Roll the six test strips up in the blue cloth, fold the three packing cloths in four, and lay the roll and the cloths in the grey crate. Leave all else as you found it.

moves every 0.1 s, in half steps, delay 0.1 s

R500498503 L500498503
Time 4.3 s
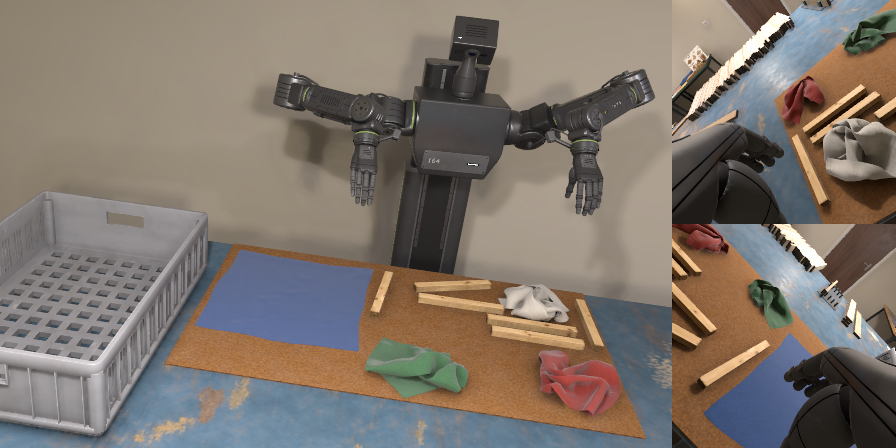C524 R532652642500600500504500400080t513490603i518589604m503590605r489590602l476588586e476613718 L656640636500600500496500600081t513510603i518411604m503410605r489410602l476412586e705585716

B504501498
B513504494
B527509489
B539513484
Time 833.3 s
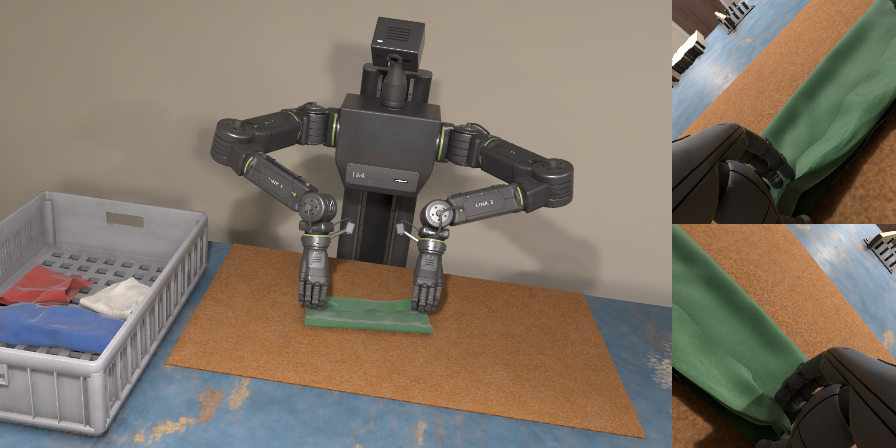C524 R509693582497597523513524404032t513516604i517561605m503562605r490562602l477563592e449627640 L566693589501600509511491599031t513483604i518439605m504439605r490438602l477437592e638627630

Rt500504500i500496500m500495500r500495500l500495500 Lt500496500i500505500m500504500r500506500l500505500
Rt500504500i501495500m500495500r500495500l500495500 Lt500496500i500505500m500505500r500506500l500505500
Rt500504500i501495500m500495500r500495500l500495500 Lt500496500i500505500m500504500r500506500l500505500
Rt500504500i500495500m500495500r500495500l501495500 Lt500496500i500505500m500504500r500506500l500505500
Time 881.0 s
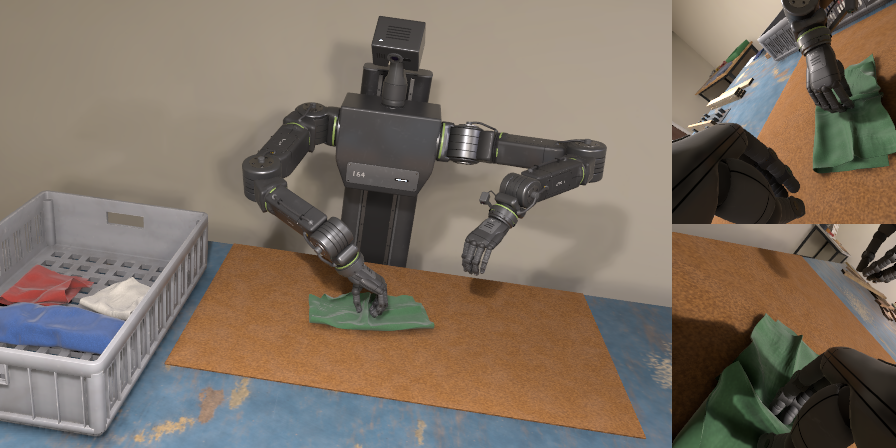C524 R538695579502600500599498511014t513521605i518549606m504549606r490550602l477550592e468645632 L591667588492599493570511571005t513470605i517453606m503452605r490452603l477450592e664621659

Rt500508499i500493499m500494499r500495500l500495500
Rt500509499i500492498m500494500r500495500l500495500
Rt500509499i500493498m500495500r500495500l500495500
Rt500504499m500494499r500495500l500496500
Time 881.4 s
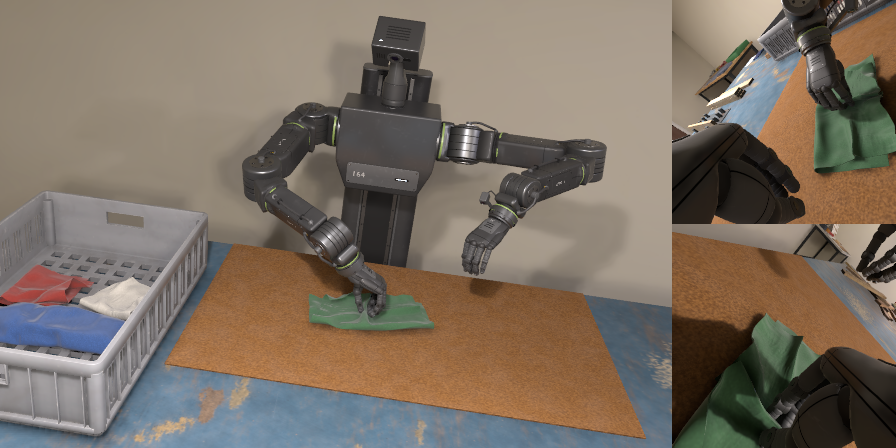C524 R538695579502600500599498511006t512524606i518543606m503543606r490544602l476543592e468644632 L591667588492599493570511571005t513470605i517453606m503452605r490452603l477450592e664621659

Rt500510497m500497498r500495500
Rt501516495i499493497m500495497
Rt501519495i498492497
hold
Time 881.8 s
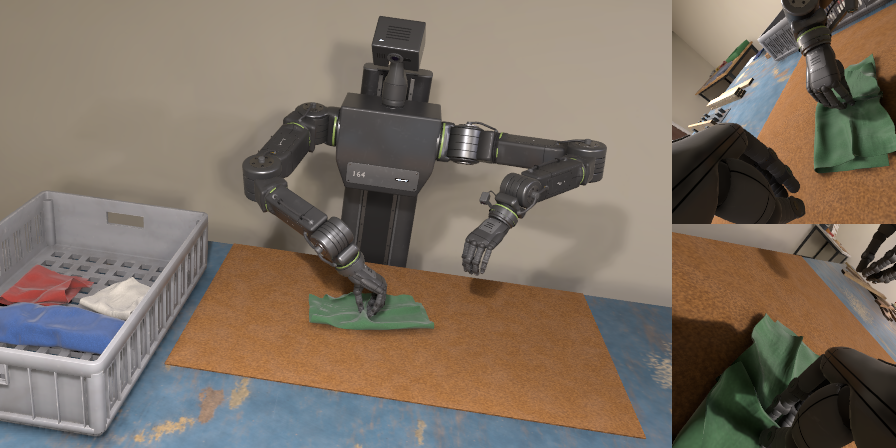C524 R538695579502600500599498511000t513528605i518541605m503541606r489539602l476540592e468644632 L591667588492599493570511571005t513470605i517453606m503452605r490452603l477450592e664621659

hold
hold
Ri500492497
hold
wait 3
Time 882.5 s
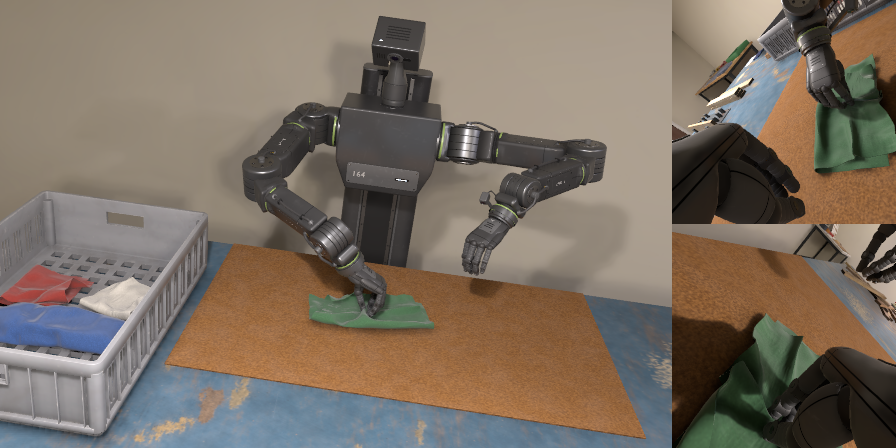C524 R538695579502600500599498511000t513530605i518542605m503541606r490539602l476540592e468644632 L591667588492599493570511571005t513470605i517453606m503452605r490452603l477450592e664621659

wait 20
Rt502518493i498489495m501495497
Rt502523490i498486494m501493496
Rt503524490
hold
hold
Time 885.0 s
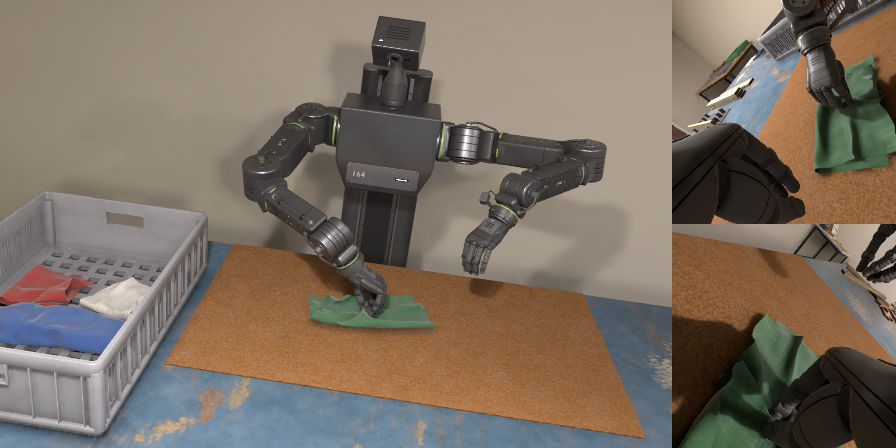C524 R538695579502600500599498511000t513531605i517542605m502540605r490538602l476540592e468645632 L591667588492599493570511571005t513470605i517453606m503452605r490452603l477450592e664621659

Ri498485493
hold
hold
R498494503m502495498e500490497
R498486503t502523490
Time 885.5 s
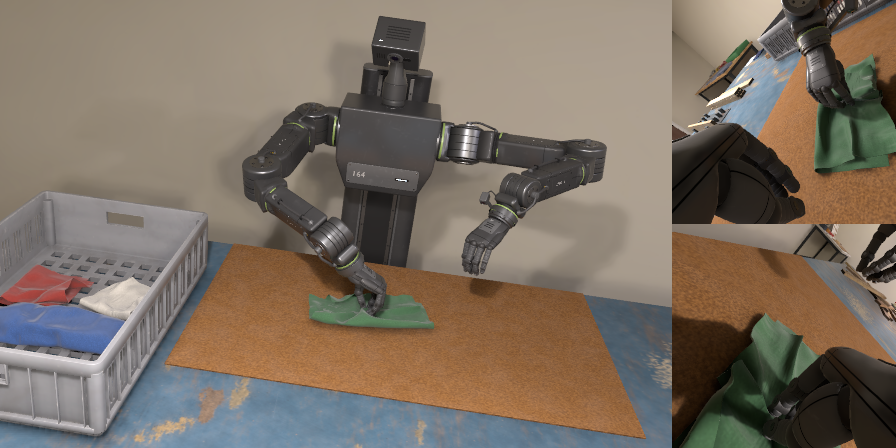C524 R538695579502600500599498511000t514532605i519542606m502539604r490538602l476540592e468644632 L591667588492599493570511571005t513470605i517453606m503452605r490452603l477450592e664621659

R499478502
R499474502
R499472502
R498472503
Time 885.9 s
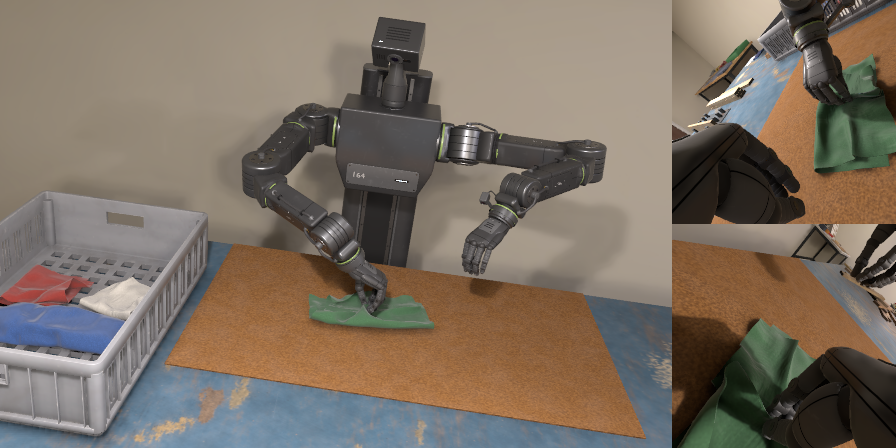C524 R538692579502600500599498511000t514532605i519542606m505540605r490538602l476540592e468642632 L591667588492599493570511571005t513470605i517453606m503452605r490452603l477450592e664621659

R498474503
R498474503
R499476502
R499478502
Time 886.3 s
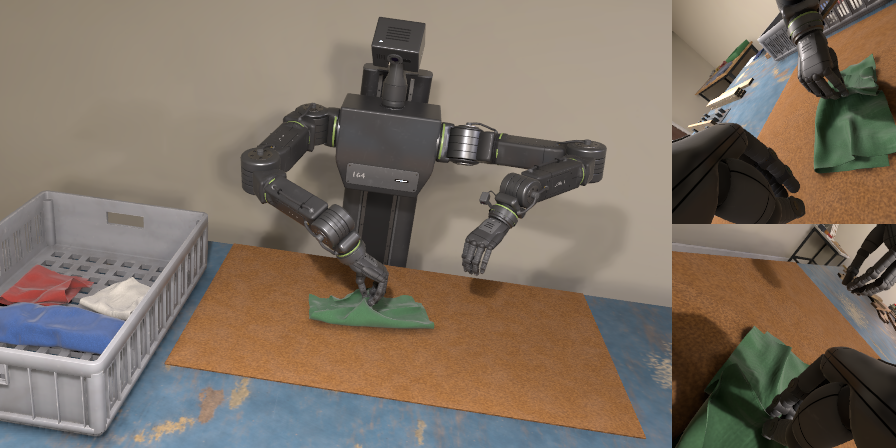C524 R538687579502600500599498511000t514532605i519542606m505540605r490538602l476540592e467640632 L591667588492599493570511571005t513470605i517453606m503452605r490452603l477450592e664621659

hold
hold
hold
hold
